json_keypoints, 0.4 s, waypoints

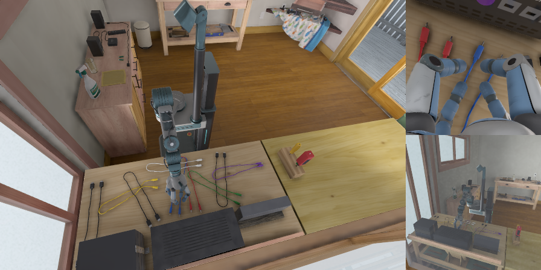R 139 673 53, 1 55 -84, 88 -41 -25, 37, tips 0 -28 158, 28 0 158, 0 28 158, -28 0 158. Base. Camera 140 970 1083, -18 -54 -82, -97 22 7
{"arm": {"points": [137.6, 607.4, 153.6, 113.9, 684.4, 60.2, 164.4, 661.1, 45.8], "thumb": [0.0, -28.2, 157.8], "index": [28.2, 0.0, 157.8], "middle": [0.0, 28.2, 157.8], "ring": [-28.1, 0.0, 157.8]}, "base": [0.0, 0.0, 0.000]}

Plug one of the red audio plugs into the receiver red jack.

{"arm": {"points": [46.1, 642.4, 162.0, 26.3, 744.9, 96.4, 66.7, 717.5, 66.4], "thumb": [0.0, -28.4, 157.9], "index": [28.1, 0.0, 157.9], "middle": [0.0, 28.1, 157.9], "ring": [-28.1, 0.0, 157.9]}}
